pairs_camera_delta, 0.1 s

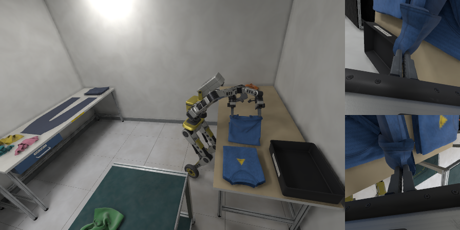R 559 1 1507, -1 100 3, -26 3 -97, 5. L 782 7 1446, -8 97 -24, 25 25 94, 4. Base. Camera 1913, -13 -83 -54

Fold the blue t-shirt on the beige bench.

R: position x=-10 y=+5 z=-8 rotation rx=+0.3 ry=+1.7 rz=+1.1 grip=-5 | L: position x=-13 y=+12 z=-15 rotation rx=+0.3 ry=+1.7 rz=+1.1 grip=-4 | base forward=+0 left=+0 turn_left=+2.0
